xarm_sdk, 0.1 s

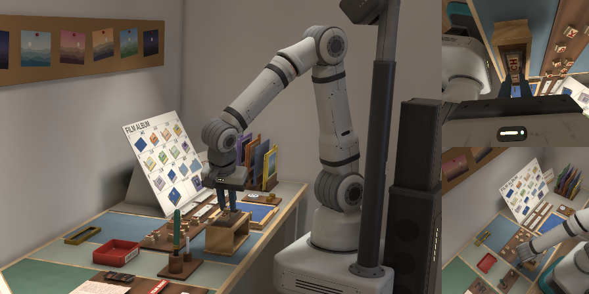R 278 243 111, 10 -42 -90, 98 21 0, 17. Camera -505 1648 581, 49 -85 -19, -86 -51 4
arm.set_servo_cartesian([277.6, 243.4, 111.4, 179.7, 25.7, 102.2])
arm.set_gripper_position(129)

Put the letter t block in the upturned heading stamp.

arm.set_servo_cartesian([276.6, 243.3, 106.3, 179.7, 25.7, 102.3])
arm.set_gripper_position(59)
